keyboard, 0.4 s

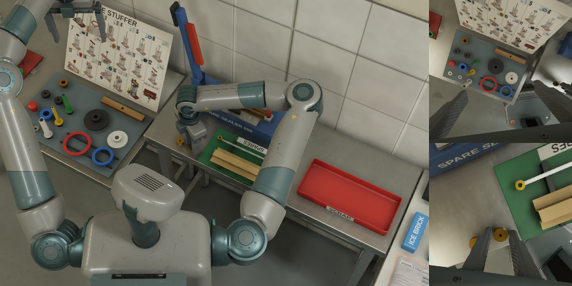R -97 1606 1003, 0 100 0, 50 0 -86, 34. L -417 1255 1167, 0 100 0, 100 0 0, 128. Base. Camera 2447, -1 85 53, 100 2 0

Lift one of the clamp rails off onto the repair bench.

R> a1 r5
